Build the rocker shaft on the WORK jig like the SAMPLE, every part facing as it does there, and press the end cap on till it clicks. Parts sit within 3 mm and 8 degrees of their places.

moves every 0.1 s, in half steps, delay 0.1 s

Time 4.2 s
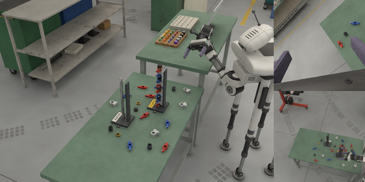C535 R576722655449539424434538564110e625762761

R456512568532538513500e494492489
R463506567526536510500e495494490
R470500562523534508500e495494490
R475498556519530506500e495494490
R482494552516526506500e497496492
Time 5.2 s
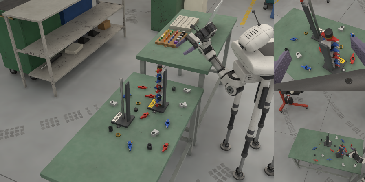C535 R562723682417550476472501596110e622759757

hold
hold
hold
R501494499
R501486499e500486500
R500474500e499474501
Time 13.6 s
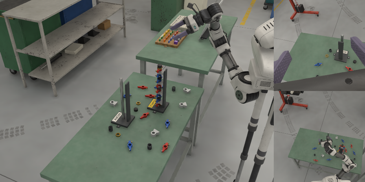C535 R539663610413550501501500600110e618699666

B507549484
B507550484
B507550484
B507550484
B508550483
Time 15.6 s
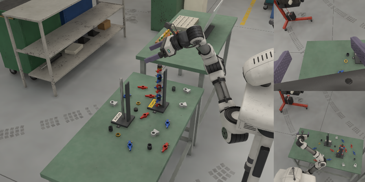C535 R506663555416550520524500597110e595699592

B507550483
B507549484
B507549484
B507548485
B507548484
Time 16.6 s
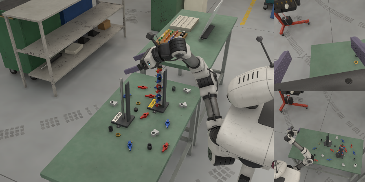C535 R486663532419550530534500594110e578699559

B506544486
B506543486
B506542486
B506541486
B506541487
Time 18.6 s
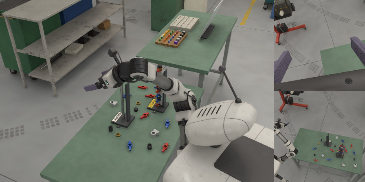C535 R451662503425550543549500587110e546699513

B503523493
B503521493
B503520493
B503519494
B502518495
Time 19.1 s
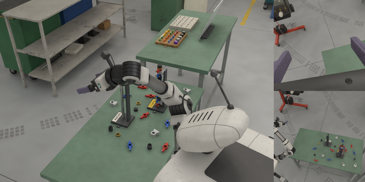C535 R445663499426550544551500586110e541699507

B502517495
B502515495
B502513495
B502512496
B501511497
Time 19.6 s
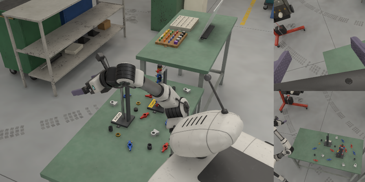C535 R441663496427550546553500585110e537699502

B501509497
B501507497
B501506498
B501505499
B500504499
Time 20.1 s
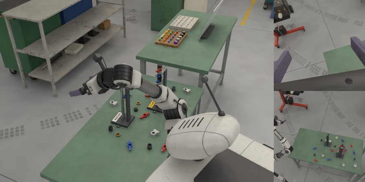C535 R439663495427550546554500584110e535699500

hold
hold
B501501499
B501503498
B500506496
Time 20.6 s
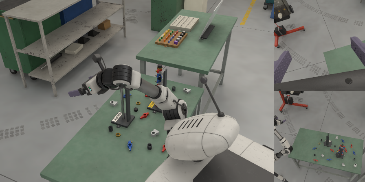C535 R439662494427550547554500584110e534699499

B500508495
B500510493
B500511491
B500513490
B501515489
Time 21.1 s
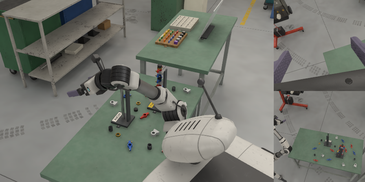C535 R438663494428550548556500583110e533699497

B501517487
B501519485
B500521484
B501522483
B501524482
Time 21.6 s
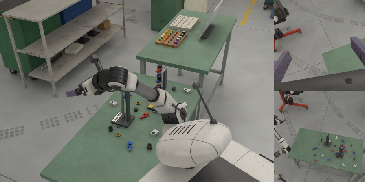C535 R437663494431550552560500580110e532699493

B501526481
B501528479
B501529478
B501531476
B501533476
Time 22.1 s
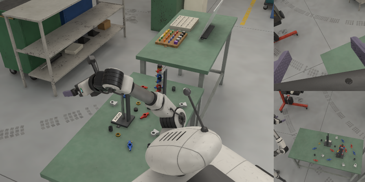C535 R436662494434550557565500576110e531699486

B502534474
B502536473
B502537472
B501538471
B502539470
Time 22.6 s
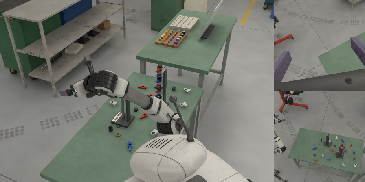C535 R433663494440550562572500569110e527699477

B502541469
B502542469
B502543468
B502544467
B502546466
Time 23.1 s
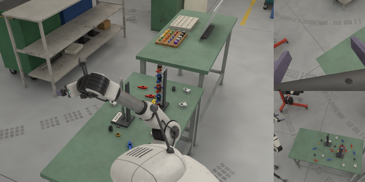C535 R431662494447550569579500561110e522699467

B502546465
B503547464
B503547464
B503548464
B502549463
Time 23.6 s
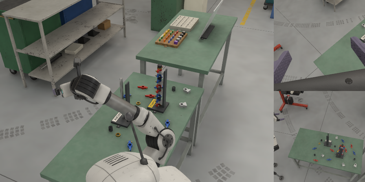C535 R428663495456550575586500551110e516699457

B502550463
B503550462
B503550462
B503550462
B503551462
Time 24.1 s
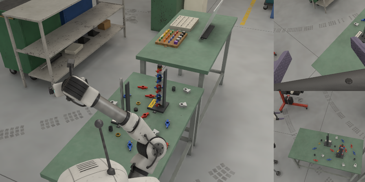C535 R425663496466550580592500539110e507699447

B503551462
B503551462
B502550462
B503550462
B503550462
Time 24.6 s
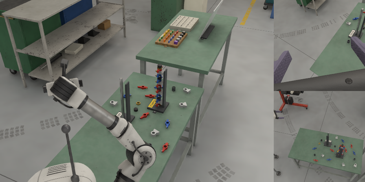C535 R422663497477550583596500526110e497699438

B503551462
B502550462
B502550462
B503549463
B503548464
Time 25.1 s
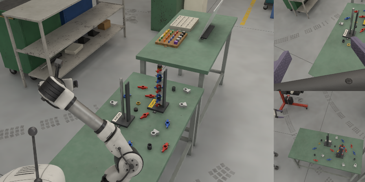C535 R420662499488550586599500513110e486699430

B503547464
B502547465
B502546465
B502545466
B503544466
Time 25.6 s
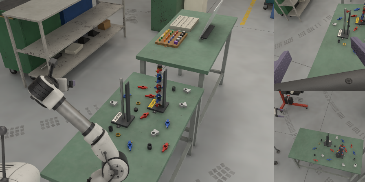C535 R417662501499550587600500501110e475699425

B502544467
B502543468
B502541469
B502540470
B502538471
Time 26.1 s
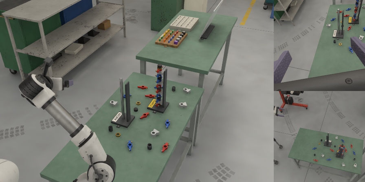C535 R416662503509550586599500490110e464699421

B502537472
B502536473
B501535474
B501533475
B501531477
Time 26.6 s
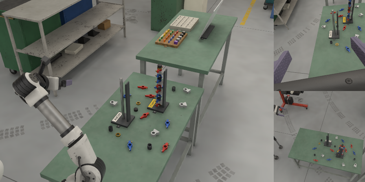C535 R414663505517550585598500480110e454699418

B501529478
B501528479
B501527480
B501525481
B501523483
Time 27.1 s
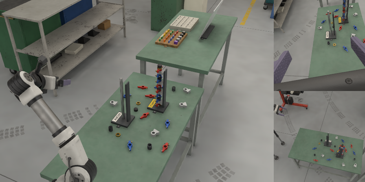C535 R413662506523550583596500473110e447699417

B501521484
B501519486
B500517487
B500515488
B500514489
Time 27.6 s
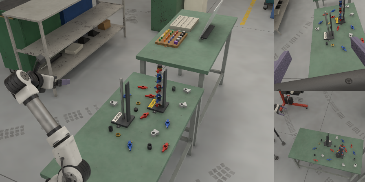C535 R413663508528550582595500468110e441699417

B501512491
B501510493
B500507495
B500505496
B500503497
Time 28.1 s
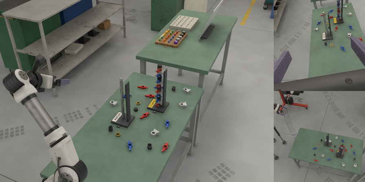C535 R413663508530550581594500466110e438699416

hold
B500502499
B500503498
B500505497
B500506495
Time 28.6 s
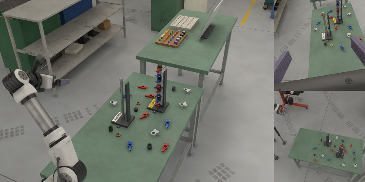C535 R413662508530550581594500465110e437699416

B500508494
B500511492
B500513490
B501515488
B501517487
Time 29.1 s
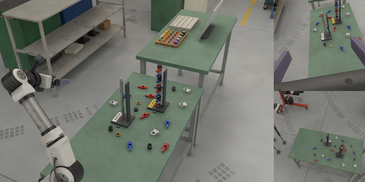C535 R412663509533550580593500462110e435699416

B501519486
B500520485
B501522483
B501524482
B501526480
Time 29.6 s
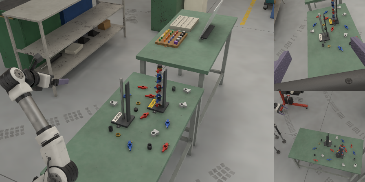C535 R412662510537550578591500457110e430699416

B501527479
B501529477
B501531476
B501533475
B502534474
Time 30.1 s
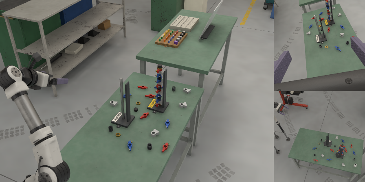C535 R412663511543550575587500451110e423699417

B502536473
B502537472
B501538471
B502540469
B502541468
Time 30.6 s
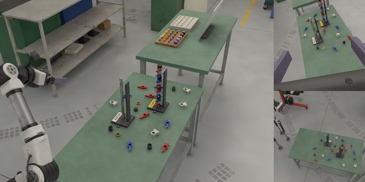C535 R412663514550550571582500442110e413699418

B502542468
B502543467
B502544466
B503545465
B503546465
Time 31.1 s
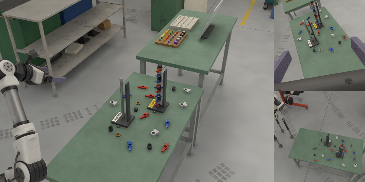C535 R412662516558550564575500433110e402699421

B503547464
B502548463
B502549463
B502549463
B503549462
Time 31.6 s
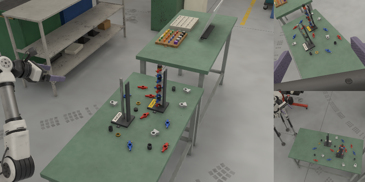C535 R412662519565550557565500424110e391699426

B503550462
B503550461
B503551461
B503551461
B503551462
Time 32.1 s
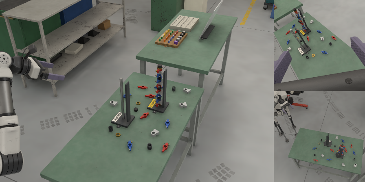C535 R413662521572550547555500416110e379699432

B502550462
B502550461
B503550461
B503551461
B503550462
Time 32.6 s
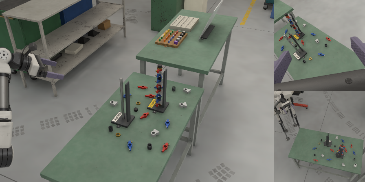C535 R414662524578550537543500410110e369699440

B503550462
B503549462
B502549463
B502548463
B502547464
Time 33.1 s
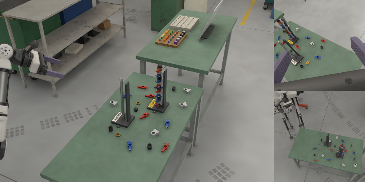C535 R415663527582550526531500405110e359699449

B503546464
B503545466
B503544466
B502543467
B502542467
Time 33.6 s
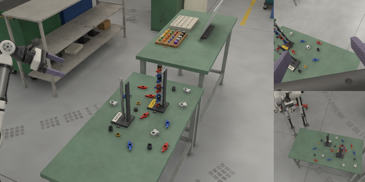C535 R417663529585550516519500402110e352699459

B502542468
B502540469
B501539471
B501537472
B502536473
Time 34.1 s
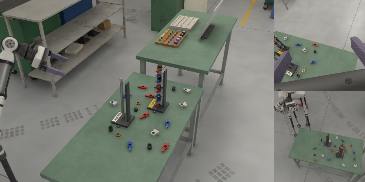C535 R418663530586550507508500400110e346699468

B502534473
B502533475
B501531476
B501530477
B501528478
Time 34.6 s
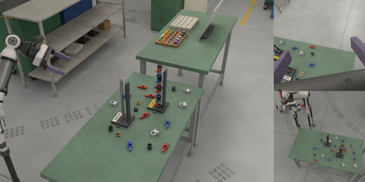C535 R420662532587550499499500400110e342699476

B501526480
B501524482
B501523483
B501521484
B500519485
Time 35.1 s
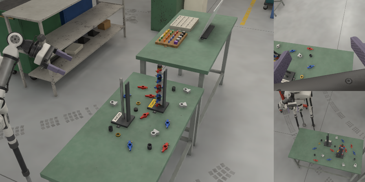C535 R421662532586550493492500400110e340699483

B500517487
B500515489
B501513490
B501511491
B500509493
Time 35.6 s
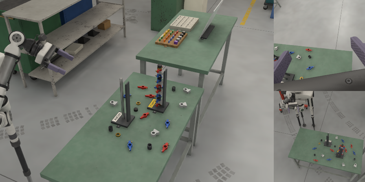C535 R422663533586550490488500401110e338699487

B500507495
B500505497
B500503498
hold
hold
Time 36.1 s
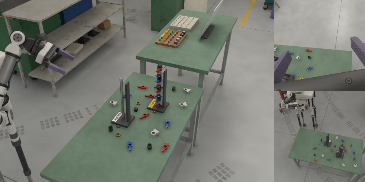C535 R422663533586550489487500401110e338699489

hold
hold
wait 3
B500503497
B500508494
B500513490
